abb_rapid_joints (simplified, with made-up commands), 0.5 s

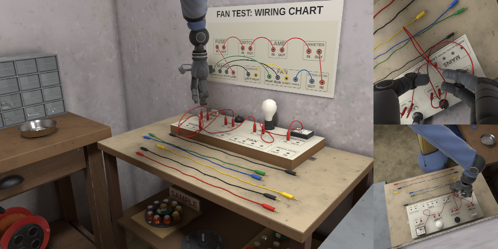R joints 89 19 -113 62 -68 10 88, 956 -167 150, 0 0 -100, 68 73 1, 24, tips 0 -24 158, 15 22 160, -15 22 160. Torso joints 921. Base. Camera -93 -909 496, 75 58 -32, 60 -80 -4
MoveAbsJ [88.8,19.2,-113.4,61.8,-67.9,9.7,87.6], v10, fine, tool0;
g_MoveTo 23.7;
Set_thumb [0.0,-23.9,158.4];
Set_index [15.2,22.2,159.9];
Set_middle [-15.2,22.4,160.2];
Set_torso [921.5];
Set_base [0.0,0.0,0.0];

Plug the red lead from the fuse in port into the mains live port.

MoveAbsJ [91.2,16.8,-122.2,61.6,-61.3,15.2,55.0], v80, fine, tool0;
g_MoveTo 24.1;
Set_thumb [0.0,-23.9,158.2];
Set_index [15.2,22.5,160.0];
Set_middle [-15.2,22.8,159.7];
